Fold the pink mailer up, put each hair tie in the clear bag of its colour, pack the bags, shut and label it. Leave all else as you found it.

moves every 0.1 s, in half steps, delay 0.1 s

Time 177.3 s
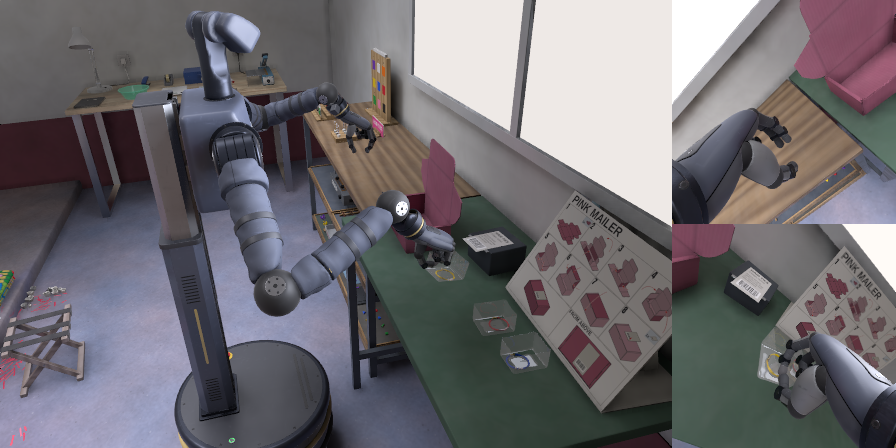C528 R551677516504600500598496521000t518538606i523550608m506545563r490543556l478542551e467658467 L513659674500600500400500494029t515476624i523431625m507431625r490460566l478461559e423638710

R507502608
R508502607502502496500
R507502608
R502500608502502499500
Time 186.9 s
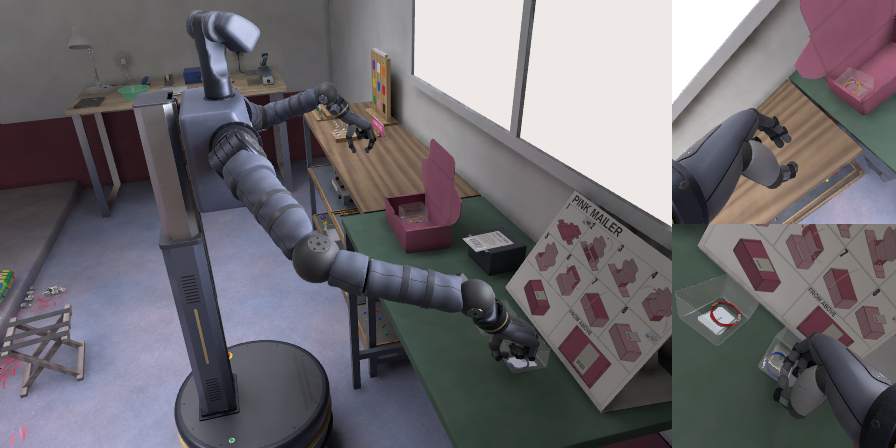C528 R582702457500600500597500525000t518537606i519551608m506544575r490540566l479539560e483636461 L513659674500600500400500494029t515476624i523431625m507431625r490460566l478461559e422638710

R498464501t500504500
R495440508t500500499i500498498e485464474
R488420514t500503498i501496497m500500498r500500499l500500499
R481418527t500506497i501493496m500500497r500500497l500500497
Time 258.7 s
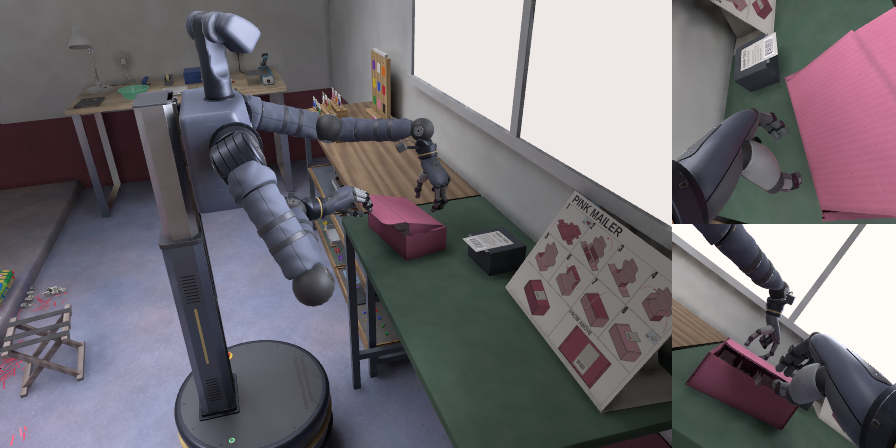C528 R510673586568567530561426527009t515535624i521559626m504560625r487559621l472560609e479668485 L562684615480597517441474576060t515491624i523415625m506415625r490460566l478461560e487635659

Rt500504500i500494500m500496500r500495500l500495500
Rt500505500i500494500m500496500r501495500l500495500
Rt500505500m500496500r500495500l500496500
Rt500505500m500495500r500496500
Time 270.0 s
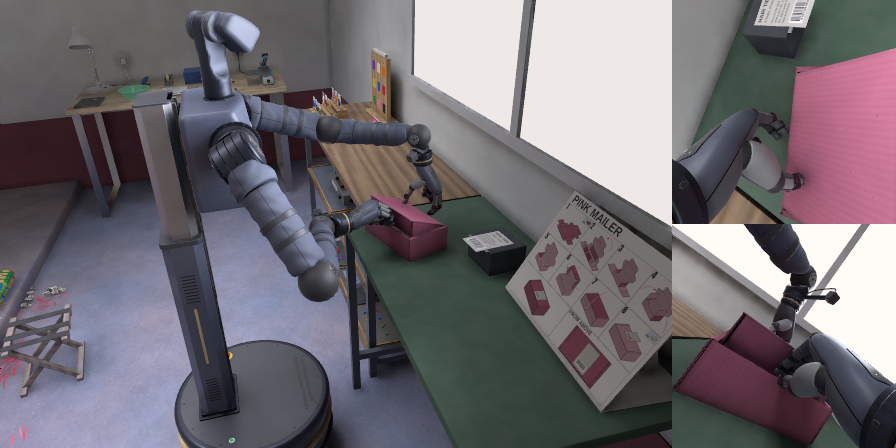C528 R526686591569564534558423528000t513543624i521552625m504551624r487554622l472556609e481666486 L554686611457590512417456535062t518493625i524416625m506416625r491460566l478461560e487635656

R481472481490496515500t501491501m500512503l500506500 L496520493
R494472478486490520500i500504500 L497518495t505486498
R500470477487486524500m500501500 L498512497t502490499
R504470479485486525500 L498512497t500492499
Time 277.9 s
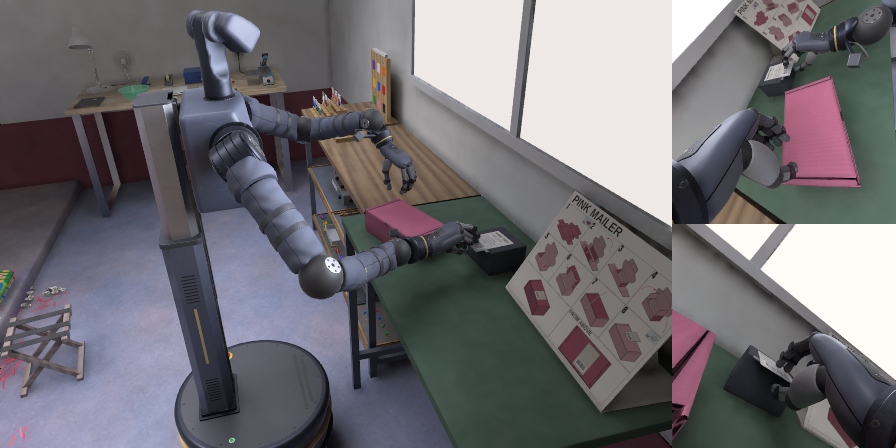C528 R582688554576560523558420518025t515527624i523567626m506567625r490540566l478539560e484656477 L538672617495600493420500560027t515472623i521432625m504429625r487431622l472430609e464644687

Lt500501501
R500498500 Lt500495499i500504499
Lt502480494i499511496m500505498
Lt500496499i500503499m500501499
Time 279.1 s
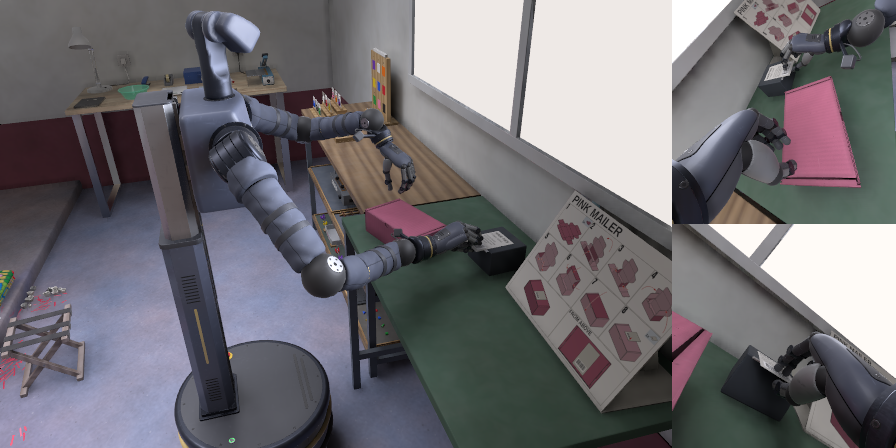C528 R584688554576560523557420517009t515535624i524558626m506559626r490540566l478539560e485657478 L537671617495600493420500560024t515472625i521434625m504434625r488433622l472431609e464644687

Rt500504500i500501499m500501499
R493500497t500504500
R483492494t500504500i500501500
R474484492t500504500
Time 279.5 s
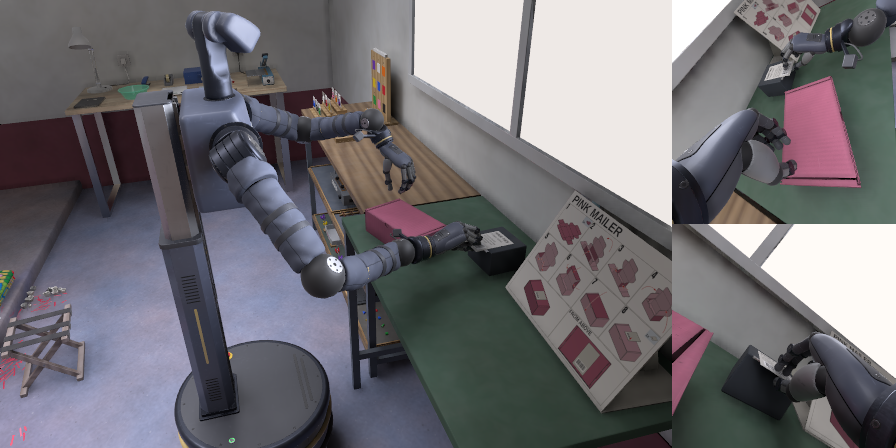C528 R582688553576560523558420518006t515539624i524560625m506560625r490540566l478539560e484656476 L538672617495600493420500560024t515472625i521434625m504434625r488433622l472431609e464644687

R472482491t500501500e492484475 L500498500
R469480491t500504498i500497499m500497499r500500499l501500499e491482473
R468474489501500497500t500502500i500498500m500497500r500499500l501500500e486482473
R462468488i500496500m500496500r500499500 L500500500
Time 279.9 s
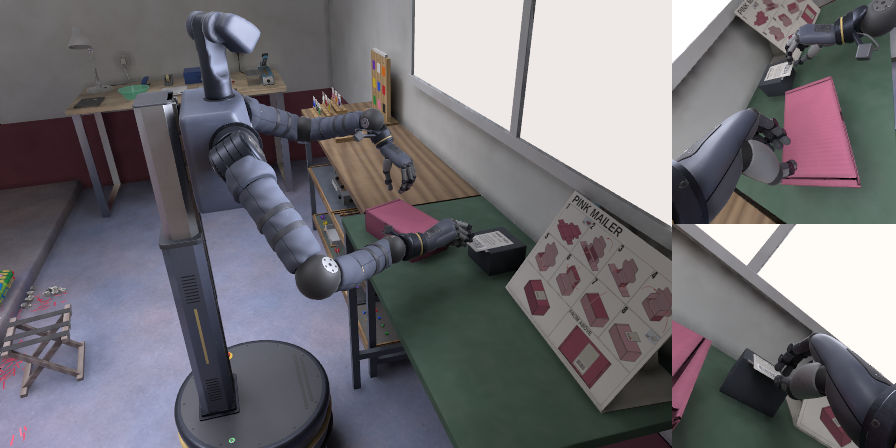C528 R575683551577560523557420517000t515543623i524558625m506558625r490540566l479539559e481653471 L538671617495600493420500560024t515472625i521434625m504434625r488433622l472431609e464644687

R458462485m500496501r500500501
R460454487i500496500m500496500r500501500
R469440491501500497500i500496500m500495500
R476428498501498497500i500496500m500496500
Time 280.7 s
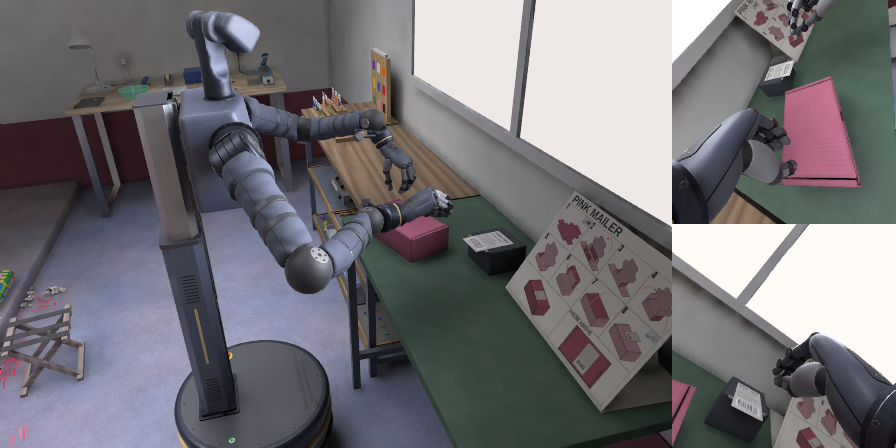C528 R561660555577557527554418519000t515543625i523553625m507552625r490540566l479539559e480643463 L538672617495600493420500560024t515472625i521434625m504434625r488433622l472431609e464644687

R446498586500486500500m500498499r500500497
R444502590500484500500m500498499r500500497l500501498
R442506591500484500500e518542550
R444504590500484500500r500501498l500501498e519540554
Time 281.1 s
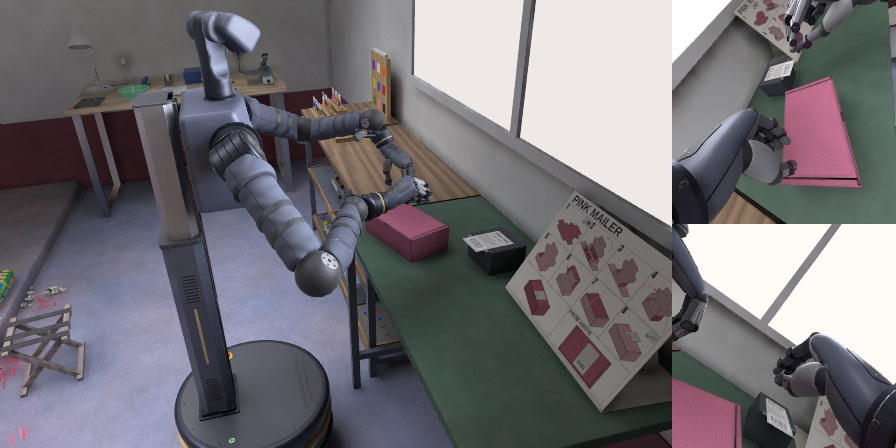C528 R549660575574558536552418525000t515544624i523553625m506552625r490540562l479540556e484652472 L538671617495600493420500560024t515472625i521434625m504434625r488433622l472431609e464644687

R444504590500484500500e518540557
R455504569500488500500e514530547
R478502534e506514522
hold
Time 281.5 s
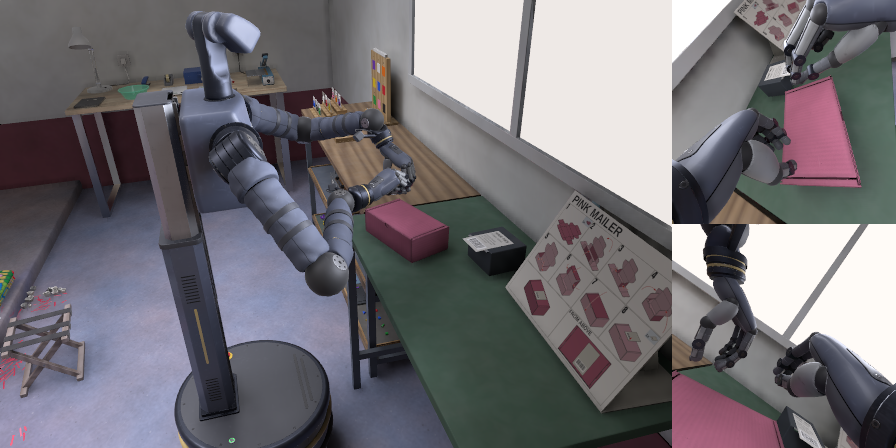C528 R540660590571557541549418530000t515544624i523553625m506552625r490541561l478540555e487659481 L538671617495600493420500560024t515472625i521434625m504434625r488433622l472431609e464644687

hold
hold
hold
R524506462500506500500m500498499
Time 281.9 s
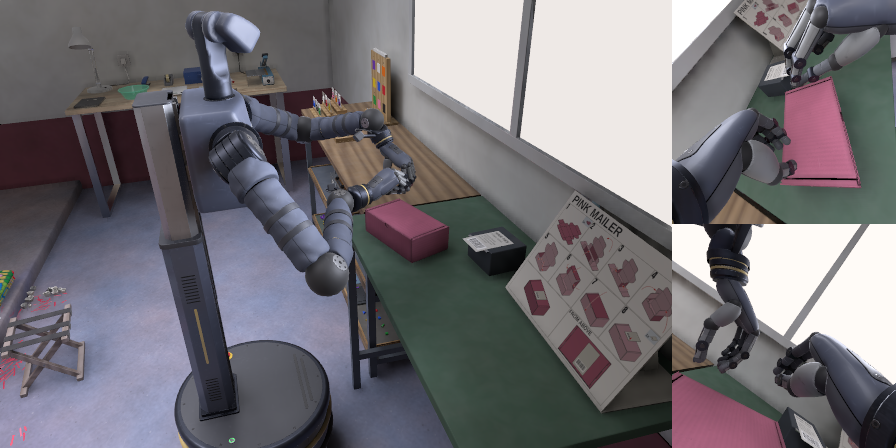C528 R540661590571557541549418530000t515544624i523553625m506552625r490541561l478540555e487658481 L538672617495600493420500560024t515472625i521434625m504434625r488433622l472431609e464644687

R548512425501512502500t500499500i500502500m500502500r500500501l500499501
R557514408501514502500t500490500i501509500m500509500r500499503l501499503e480462444
R555514409500516500500t500484500i501513500m500514500r500498504l500499504e484460449
R557514412500516500500t500485500i500511500l500499504
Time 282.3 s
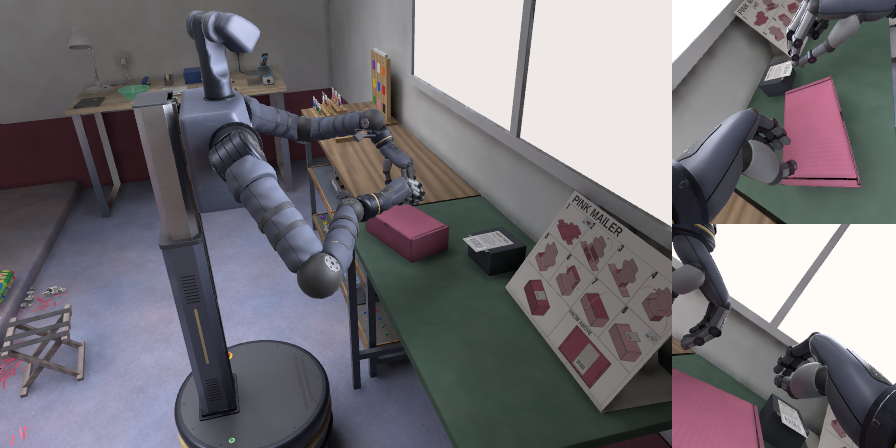C528 R551663571574558534552418524009t515536624i524560625m506560625r490540563l479539557e482651470 L538671617495600493420500560024t515472625i521434625m504434625r488433622l472431609e464644687

R556516415498514501500r500500502l500500502
R554520419498514501500
R552526424500514500500r500501501
R548546448499510503500e496500498
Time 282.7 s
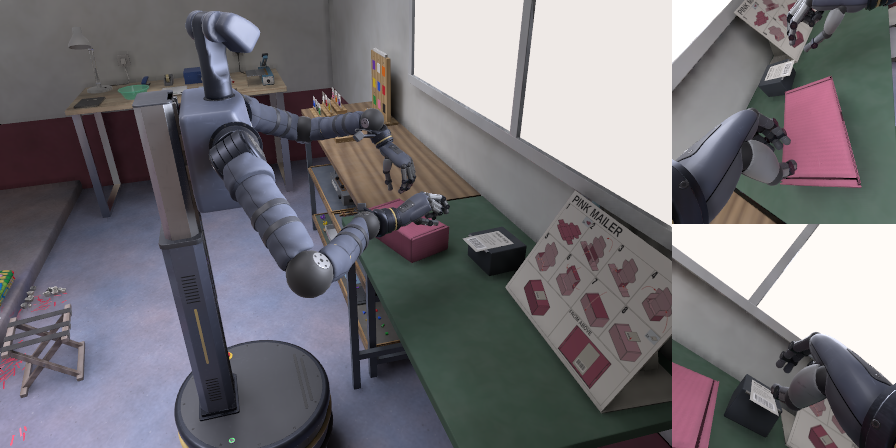C528 R563668553577558526555419519024t515527624i524566625m506567625r490540565l479539559e478646463 L538671617495600493420500560024t515472625i521434625m504434625r488433622l472431609e464644687

R546564475499506503500e507516515
R541574499498504501500
R538574510498502501500
R538556512
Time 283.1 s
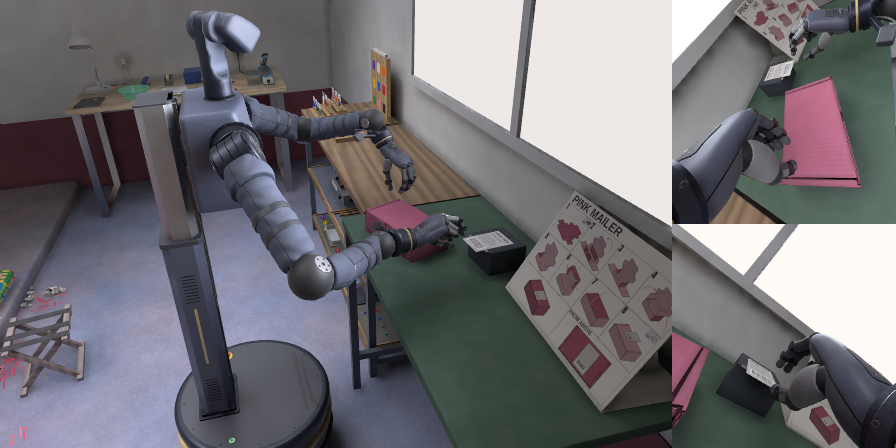C528 R572683550577560524557420518024t515527624i524566625m506567625r490540566l479539559e480652469 L538672617495600493420500560024t515472625i521434625m504434625r488433622l472431609e464644687

R538532512
R533516513
R531508512
R529502510
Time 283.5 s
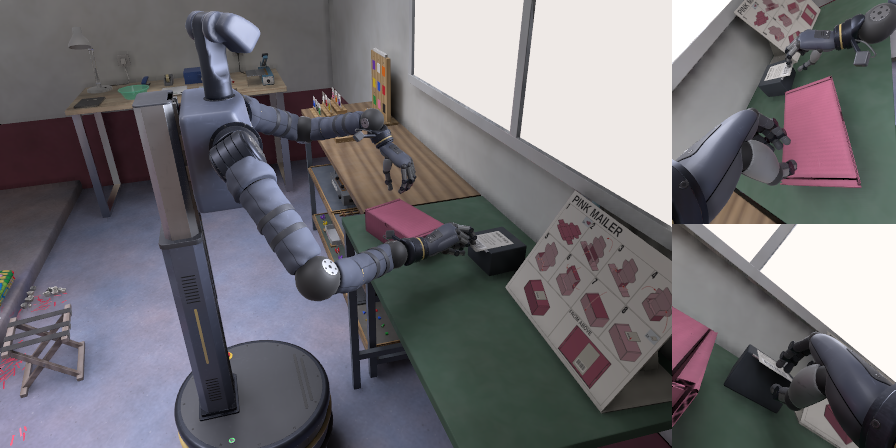C528 R581689553577560523557420518024t515527624i524566625m506567625r490540566l479539559e483656475 L538671617495600493420500560024t515472625i521434625m504434625r488433622l472431609e464644687

R526500508e518498515
R516500504
hold
hold
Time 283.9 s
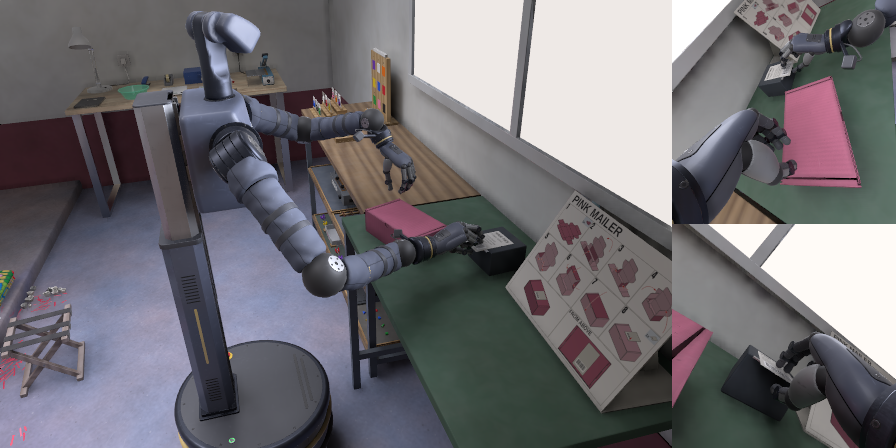C528 R584688554577560523557420518024t515527624i524566625m506567625r490540566l479539559e485656478 L538672617495600493420500560024t515472625i521434625m504434625r488433622l472431609e464644687

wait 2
Rt500504500i500497500m500496500
Rt500505500i500496500m500495500
Rm500495500
Rt500504500i500496500m500495500
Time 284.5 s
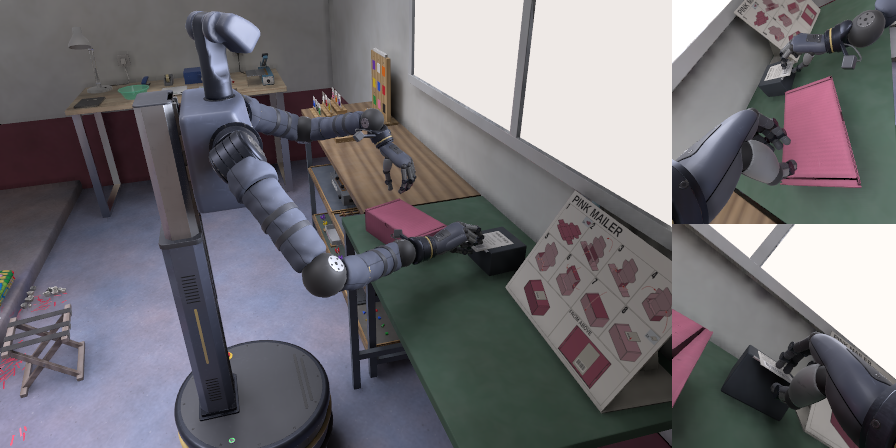C528 R584689554577560523557420518017t515530624i524563625m506563625r490540566l479539559e485656477 L538671617495600493420500560024t515472625i521434625m504434625r488433622l472431609e464644687

Rt500504500i500496500m500495500
Ri500496500m500497500
Rt500504500i500496500m500500499
Rt500504500i500496500
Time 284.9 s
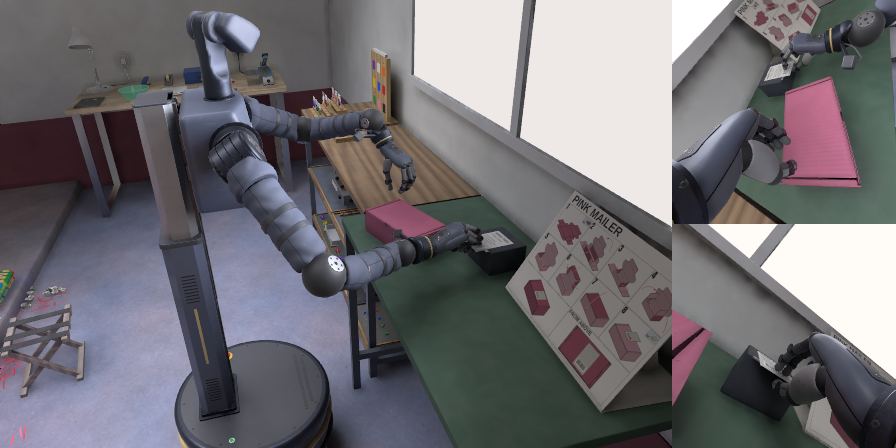C528 R584688554577560523557420518010t515535624i524559625m506560626r490540566l479539559e485656477 L538671617495600493420500560024t515472625i521434625m504434625r488433622l472431609e464644687

Rt500504500i500501500
Rt500504500i500501500
Rt500504500
Rt500504500
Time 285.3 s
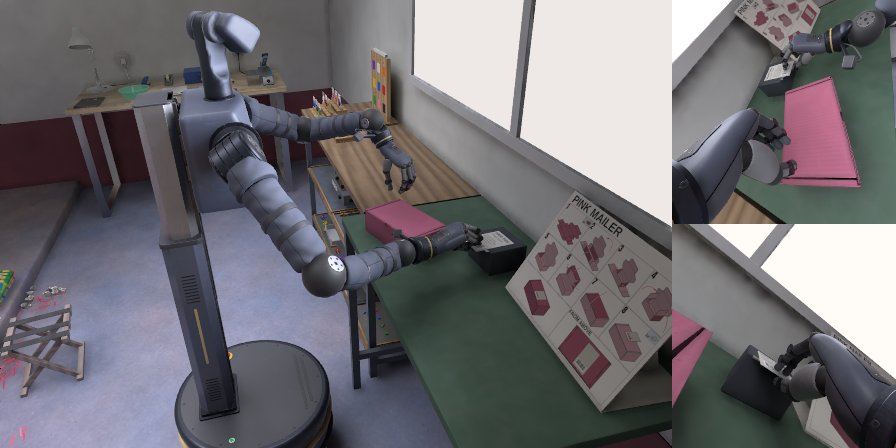C528 R584688554577560523557420518006t515539625i524560626m506561625r490540566l479539559e485656477 L538671617495600493420500560024t515472625i521434625m504434625r488433622l472431609e464644687

Rt500501499i500498499m500499500
Rt500505498i499495499m500497499r500500499l500500499
Rt500507497i499494498m500495498r500500497l501500497
hold
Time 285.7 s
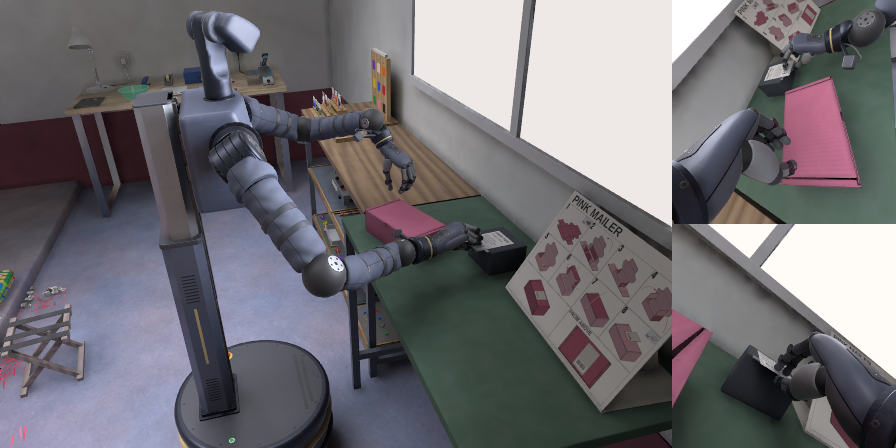C528 R584688554577560523557420518003t515541624i524559626m507560625r490540565l479539558e485656477 L538671617495600493420500560024t515472625i521434625m504434625r488433622l472431609e464644687

Rt500505498r500500497
Rr500500497l500500498
Rl500500498
Rr500500497l500500498
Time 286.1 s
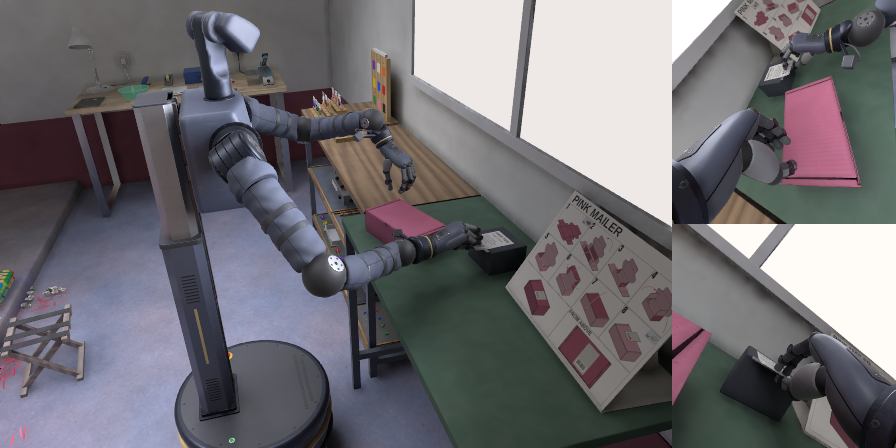C528 R584688554577559523557420518001t515543623i524559625m507560625r491540561l479539555e485656477 L538671617495600493420500560024t515472625i521434625m504434625r488433622l472431609e464644687

Rr500500497l500501498
R497502499l500501498
R489498497r499501498l500501498
R477492493t501503499r499501498l500501498
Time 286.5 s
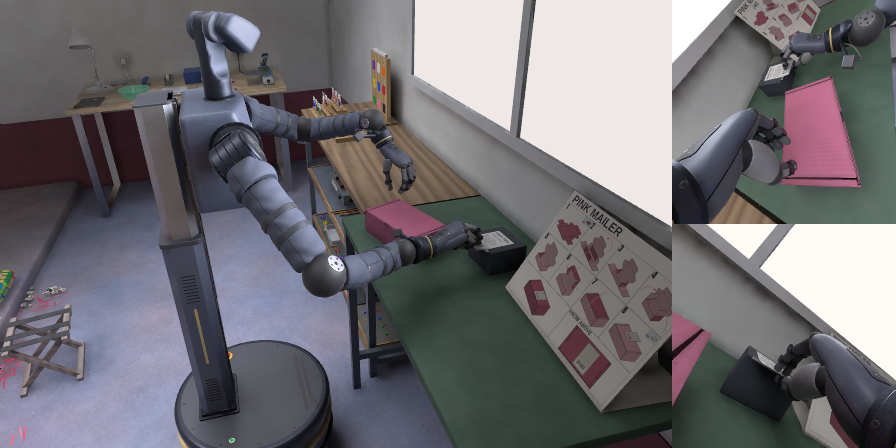C528 R584688554577560523557420518001t515543623i524559625m507559625r490540558l479540553e485656477 L538672617495600493420500560024t515472625i521434625m504434625r488433622l472431609e464644687

R466486490i499495499
R461478489r500501499
R465474488t500503499l500501499
R468472489r500502499
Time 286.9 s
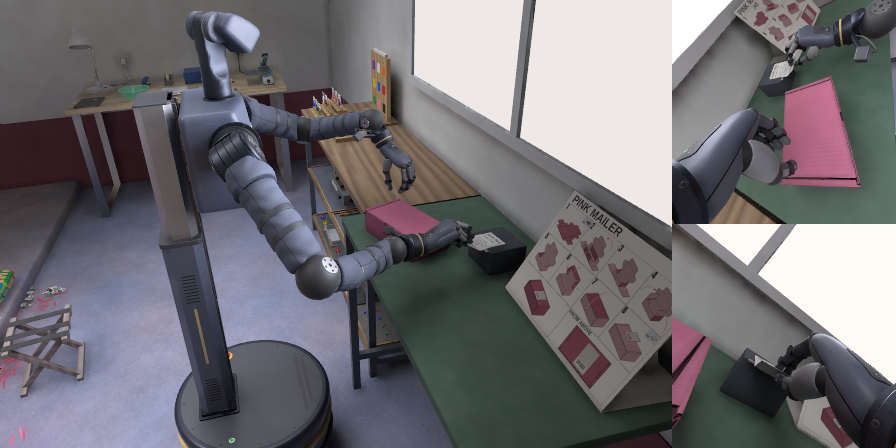C528 R576684551577560523557420518000t516544623i523556625m506557624r490541557l478541551e482653471 L537671617495600493420500560024t515472625i521434625m504434625r488433622l472431609e464644687

R465466488502500499500
R460458487
R462444488501500497500
R470432492e496460470
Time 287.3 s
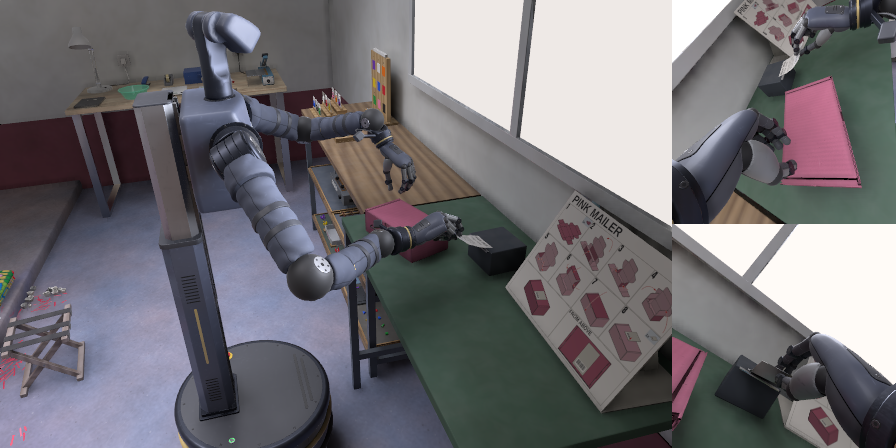C528 R568674549577559524556419517000t516544623i523556625m506557624r490543556l478542551e478648465 L538671617495600493420500560024t515472625i521434625m504434625r488433622l472431609e464644687

R478426502501498497500e503462477
R478426518501496497500e507472489
R467450543501492497500e512494504
R455476569502488499500
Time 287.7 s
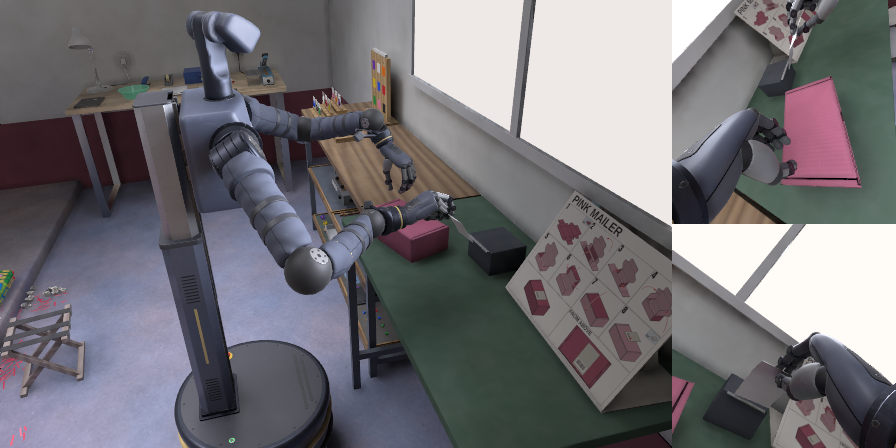C528 R561660555577557527554418519000t516544623i523556625m506557624r490543556l478542551e479642462 L538672617495600493420500560024t515472625i521434625m504434625r488433622l472431609e464644687

R447496583500486500500
R446500588500486500500
R444504590500484500500e519540547
R442504591500484500500e519538551
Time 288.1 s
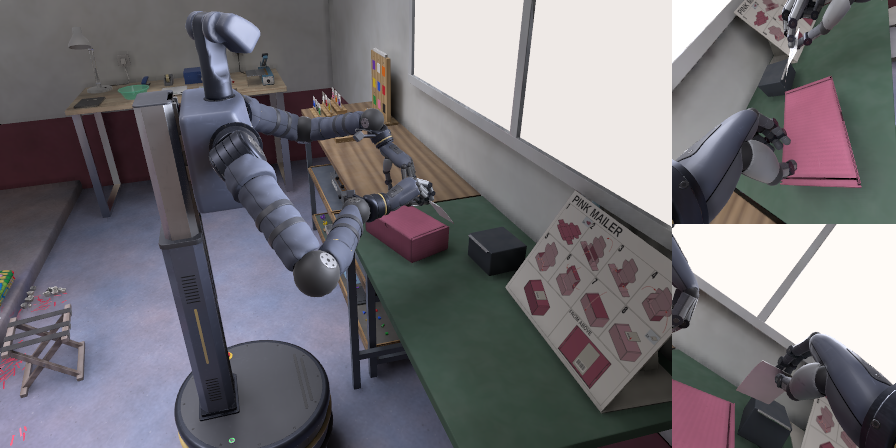C528 R550660573574558535552418524000t516544623i523556625m506557624r490543556l478542551e483651471 L538671617495600493420500560024t515472625i521434625m504434625r488433622l472431609e464644687

R442504591500484500500e518540557
R447504583500486500500e515538556
R467502550500492500500e509522534
R490500518
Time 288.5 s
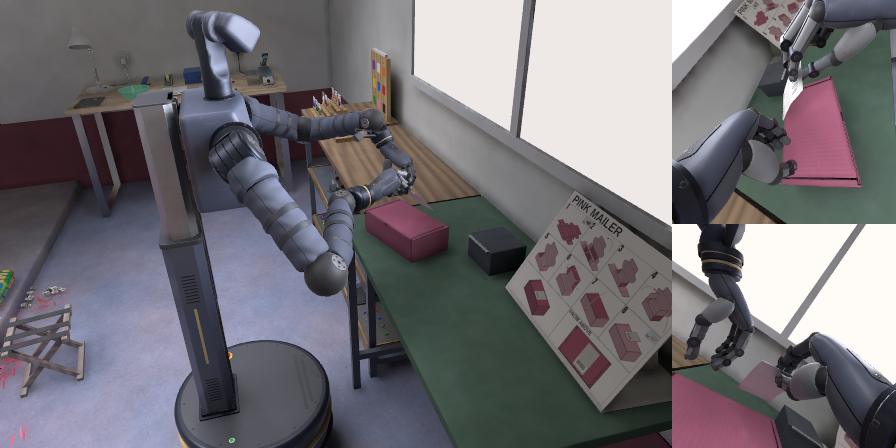C528 R540660590571558541550418529000t516544623i523556625m506557624r490543556l478542551e487658481 L538672617495600493420500560024t515472625i521434625m504434625r488433622l472431609e464644687

hold
Rt499502500
hold
R500500500
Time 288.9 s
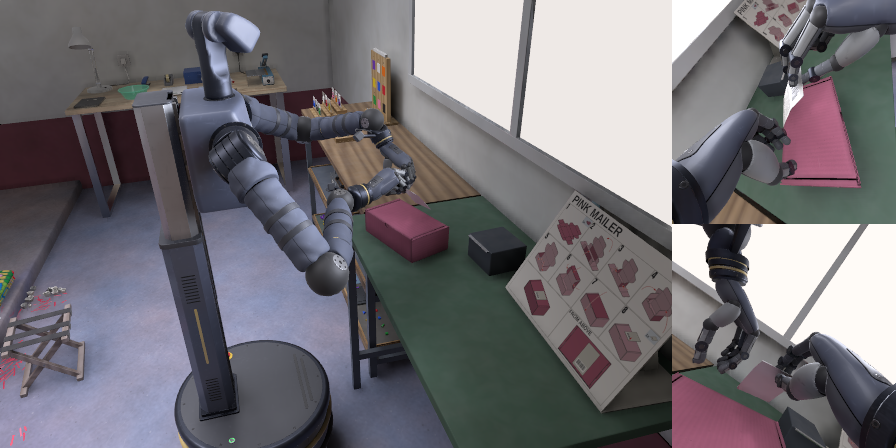C528 R540660590571558541550418529000t515543623i523556625m506557624r490543556l478542551e487658482 L538672617495600493420500560024t515472625i521434625m504434625r488433622l472431609e464644687

R501512502500496500500t500503499m499498500
R507532503500490500500i500498499
R507544503500490500500
R503542501t501504499
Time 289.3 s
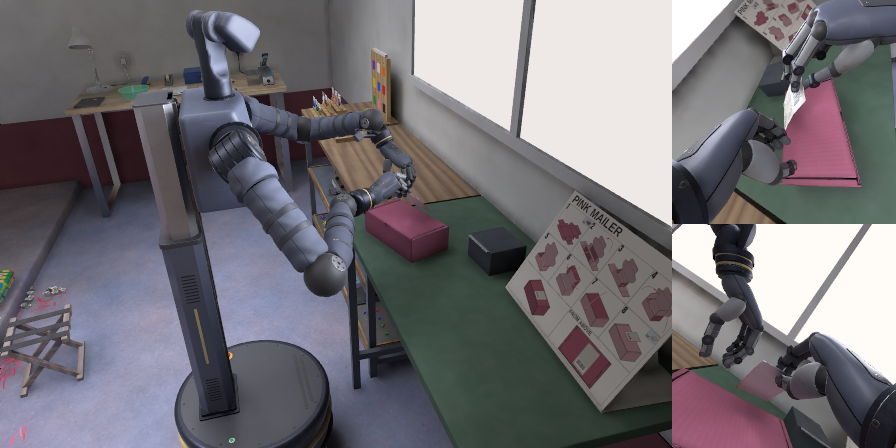C528 R541666590568557545548418532000t515543623i523555625m506557624r490543556l478542551e485659480 L538671617495600493420500560024t515472625i521434625m504434625r488433622l472431609e464644687

R495536496 L511508479
R489534493 L533520443
R484534489i500497499e485506490 L549530415
R486536488m500498499e485506490 L552532408
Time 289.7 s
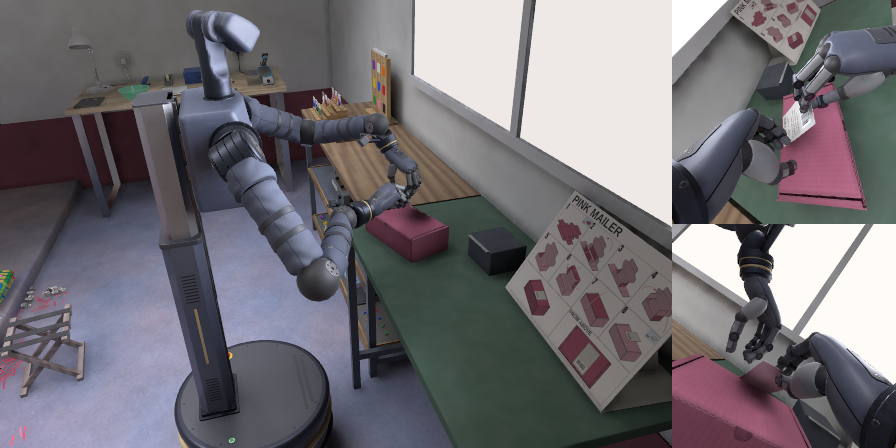C528 R539674589568558545548418532000t515544623i524556625m506557624r490543556l478542551e481661479 L544675606495600493420500560024t515472625i521434625m504434625r488433622l472431609e471646678

R488538488e484508493 L542534426
R488538491 L526536454499500498500
R491528496 L513530478
R495514499 L506516494
